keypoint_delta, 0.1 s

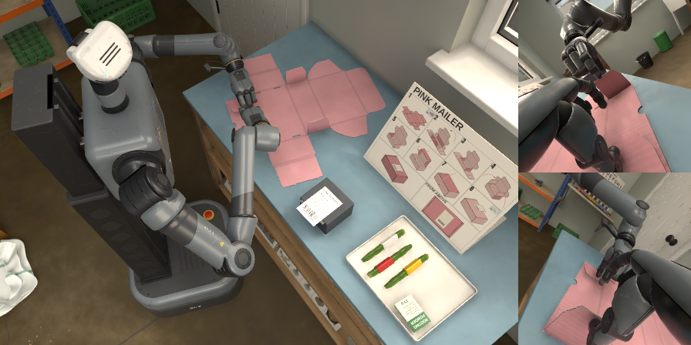R -114 1211 893, -8 94 32, -27 -33 91, 40, tips 17 7 116, 27 84 117, 6 44 75, -13 40 67. L -135 1254 1006, 17 91 -39, -36 42 83, 41, tips 17 -7 115, 27 -84 117, 6 -44 75, -13 -40 67. Base. Camera 1288, -6 86 51, 100 7 0

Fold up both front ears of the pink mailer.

R500503505495498509498498500t500501500i500500500m500500500r500500501 L499487504499502503502498495t500500501i500500500m500500500r500500501 B500500500
